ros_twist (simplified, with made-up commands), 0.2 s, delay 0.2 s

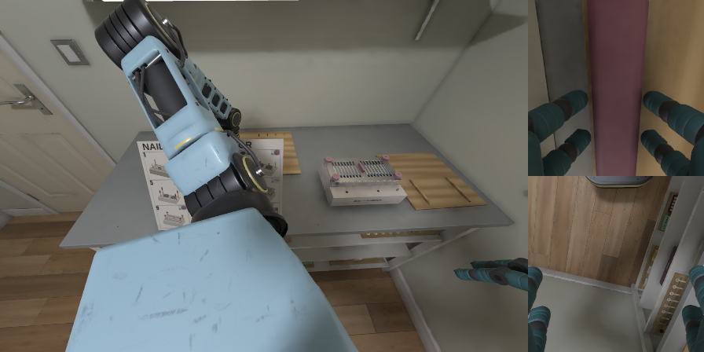R 411 -21 275, 0 0 -100, 0 100 0, 112, tips 19 -66 131, 19 66 131, -19 66 131, -19 -66 131. L 123 616 50, 0 0 -100, 25 97 0, 43, tips 19 29 131, 19 -30 131, -19 -29 131, -19 30 131. Base. Head 72 49. Camera 76 77 579, 20 63 -75, 95 -30 0

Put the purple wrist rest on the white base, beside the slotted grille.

right_twist: {linear: {x: 0.000, y: 0.000, z: 0.000}, angular: {x: 0.00, y: 0.00, z: 0.00}}
right_gripper: {position: 0.112}
right_thumb: {thumb_x: 0.000, thumb_y: 0.000, thumb_z: 0.000}
right_index: {index_x: 0.000, index_y: 0.000, index_z: 0.000}
right_middle: {middle_x: 0.000, middle_y: 0.000, middle_z: 0.000}
right_ring: {ring_x: 0.000, ring_y: 0.000, ring_z: 0.000}
left_twist: {linear: {x: 0.000, y: 0.000, z: 0.000}, angular: {x: 0.00, y: 0.00, z: 0.00}}
left_gripper: {position: 0.020}
left_thumb: {thumb_x: 0.000, thumb_y: -0.059, thumb_z: -0.019}
left_index: {index_x: 0.000, index_y: 0.103, index_z: -0.035}
left_middle: {middle_x: 0.000, middle_y: 0.102, middle_z: -0.035}
left_ring: {ring_x: 0.000, ring_y: -0.101, ring_z: -0.035}
cmd_vel: {linear: {x: 0.000, y: 0.000}, angular: {z: 0.00}}
head: {pan: 0.00, tilt: 0.00}
